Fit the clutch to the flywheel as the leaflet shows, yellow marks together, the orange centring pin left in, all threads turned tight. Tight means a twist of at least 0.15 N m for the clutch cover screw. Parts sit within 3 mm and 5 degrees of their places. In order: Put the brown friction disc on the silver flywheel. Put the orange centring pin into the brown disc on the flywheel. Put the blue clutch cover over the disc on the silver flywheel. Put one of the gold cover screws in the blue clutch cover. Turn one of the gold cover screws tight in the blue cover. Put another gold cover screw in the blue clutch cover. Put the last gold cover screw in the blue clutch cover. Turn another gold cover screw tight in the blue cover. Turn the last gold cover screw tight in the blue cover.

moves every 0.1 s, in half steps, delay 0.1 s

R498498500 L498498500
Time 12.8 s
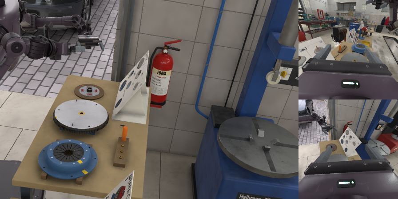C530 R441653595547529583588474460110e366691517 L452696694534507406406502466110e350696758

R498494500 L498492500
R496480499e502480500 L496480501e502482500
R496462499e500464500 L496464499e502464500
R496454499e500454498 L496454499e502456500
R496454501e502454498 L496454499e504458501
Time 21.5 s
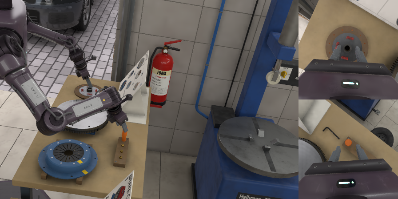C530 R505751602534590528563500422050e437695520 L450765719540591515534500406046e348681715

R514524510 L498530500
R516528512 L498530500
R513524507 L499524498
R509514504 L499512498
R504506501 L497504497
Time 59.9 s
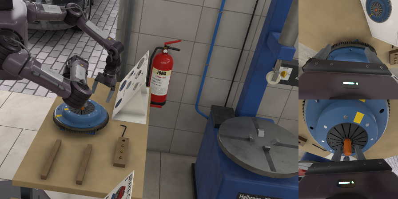C530 R450749640527592530424501565045e454679548 L468754674478594474576500435110e421653700

R494472490 L445458538529474474460
R492456484e511478497 L433470529530458470460
R494454472500500502500e521458491 L424478523529448464500e378504561
R501462455497500503478e526442479 L421484520527444457500e373510548
R514486435495500505500e524436459 L426486517521446456460
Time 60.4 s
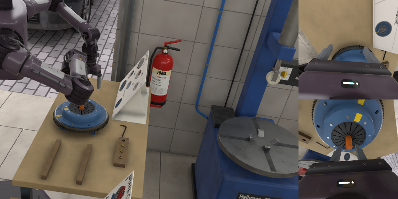C530 R449740636526592530424501565045e456674546 L452745684512599500593488465093e391646722

R524510419492500506500e514458435 L437486514513454462460
R530522411492500508500e498486423 L459490507509470473460
R531526407489500510500e491494420 L479494501505486487460
R533528407490500508500e486494422 L492496500501494494460
R532528411490500508500 L496498499500498498466
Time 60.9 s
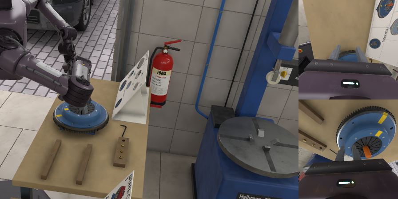C530 R456743612520595522424501565023e458665528 L440742687536592516593465493043e368647728

R529524414490496508500 L496500501
R533522422490488506500
R541520440487468501500
R549516460486450497500
R555512476487436495500
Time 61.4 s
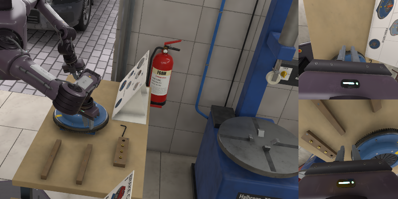C530 R467750593513598515414504550024e454662512 L439742688536592516593465493016e367647728

R557512487487424495500
R558510491487420495500
R558510491487420493500
R558510491487420493500
R558510489489420495500
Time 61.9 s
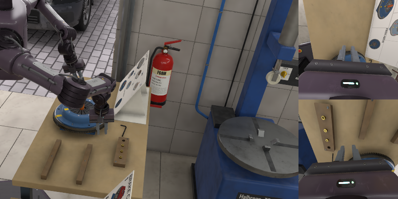C530 R483754589509599510403510479024e456658515 L440743688536592516593465493016e367647728

R558510489490418498500e517478541
R558510489490418498500
R560508492490420498500
R556510491492420500500
R558510489492420500500
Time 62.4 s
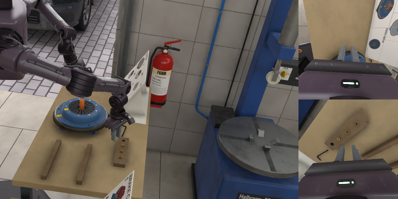C530 R500757587504600505446506416024e461653527 L440743688536592516593465493016e367647728

R558510489494420501500
R554508490496424501500
R547506491496432501500
R532504493496452501500
R515500496498474500500
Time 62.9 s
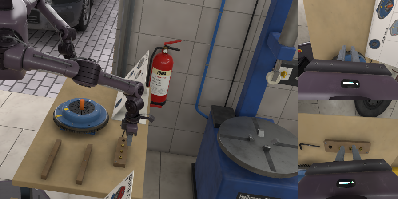C530 R515760585500600501513501401024e463652543 L440743688536592516593465493016e367647728

R505500497500488500500
hold
hold
hold
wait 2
R495498495 L499498496
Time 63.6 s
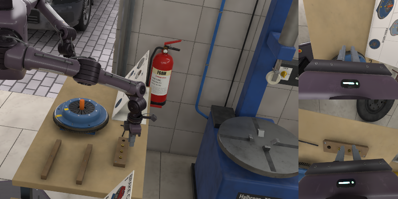C530 R517760584500600500521500402023e462653547 L439743688536592516593465493016e367647728

hold
hold
R497500497
hold
hold
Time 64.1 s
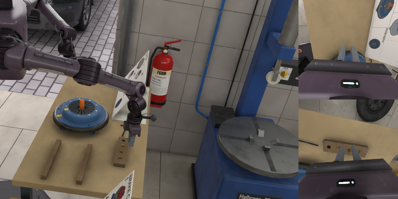C530 R516760584500600500521500402023e463653547 L440743688536592516593465493016e367647728

B500503498
B501511491
B502523482
B503534473
B504543467
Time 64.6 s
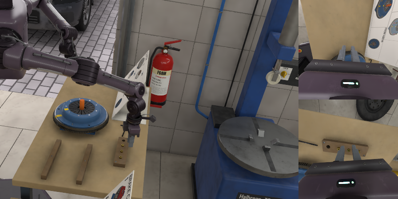C530 R515761583500600501518501402023e460653549 L442742689536592516593465490016e371647732

L497502506 B506549462
B506553459
B506553458
B506550460
B505545464
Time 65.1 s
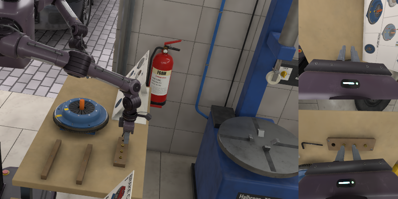C530 R510760589500600500504500400023e451653562 L453743704538592510591465477016e389647756

B504538470
B503528477
B501516487
hold
hold
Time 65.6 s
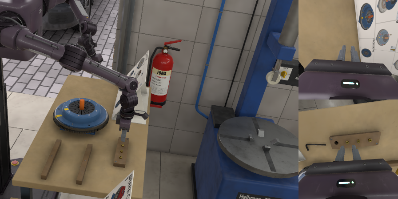C530 R507760592500600500493500400023e445653570 L462743713539592506588465468016e404647770

hold
hold
hold
hold
hold
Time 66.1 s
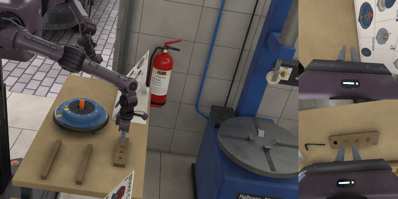C530 R507760591500600500493500400023e445653571 L461743712539592506588465468016e403647770

hold
hold
hold
hold
hold
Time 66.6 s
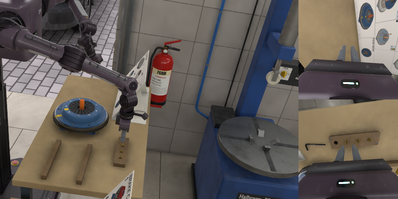C530 R507760592500600500494500400023e445653571 L461743712539592506588465468016e403647771

R496498500
hold
R498500498
R498506500
R498516502
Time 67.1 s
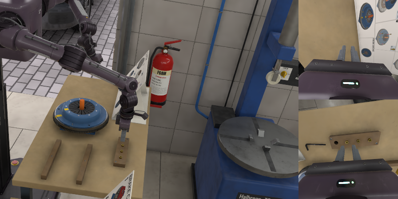C530 R507761592500600500493500400023e445653571 L461743712539592506588465468016e403647771

R500530504
R500538506
R498536504
R498528500500500500477
R496516500
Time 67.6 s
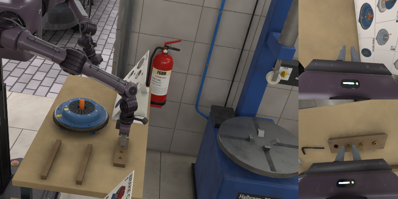C530 R508769593499600500493500400023e445660577 L461743712539592506588465468016e403647771

R496506498
hold
hold
hold
hold
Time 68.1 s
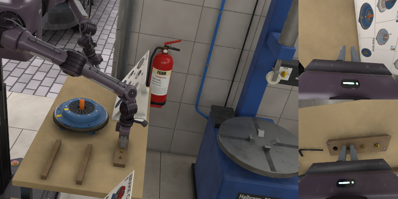C530 R508771593499600500494500400011e444662579 L461743712539592506588465468016e403647771

hold
hold
R496492498
R496480500
R494462500500496498500
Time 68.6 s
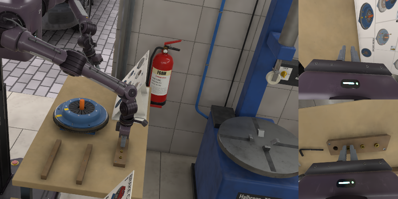C530 R508770594499600500493500400011e444662579 L461743712539592506588465468016e403647771

R490446506500488500500
R481436521500468500500
R471434535500446500500
R464438550500426502500
R459444562500412502500e504454506
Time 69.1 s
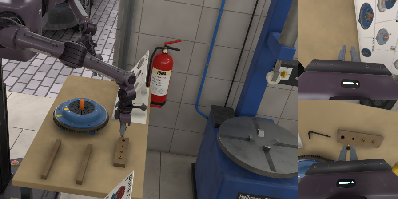C530 R504755600500600500525500403011e445649571 L461743712539592506588465468016e403647771

R455458570500406502500
R453474572500406502500
R451488574502406500500e505482530
R449496578502406500500e505494536 Le506500498
R447502580500408500500
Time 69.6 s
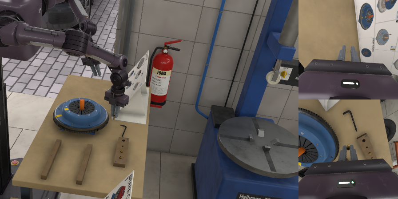C530 R492747621500600500592500461011e446638575 L461742712539592506588465468016e404647770

R447502580500408500500
R449498580502406500500e502494552
R447502578500406502500e500500556
R449500578500406500500
R449500580502406500500
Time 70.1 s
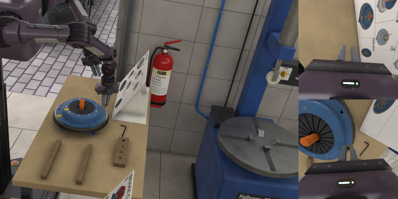C530 R478748644500600499587501548011e447635589 L461743712539592506588465468016e403647771

R449506576500408500500e489496573
R453508570500414500500e489510565
R464510554502434500500e490510548
R475510535502456500500e491508536
R489504516500478500500
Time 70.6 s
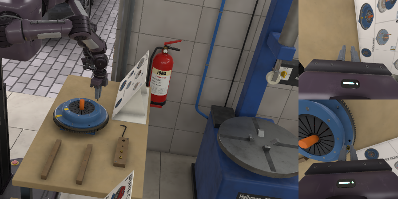C530 R467750663500600500530500596011e444634606 L461743712539592506588465468016e404648770

R494500504500492500500
hold
hold
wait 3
R500498496
hold
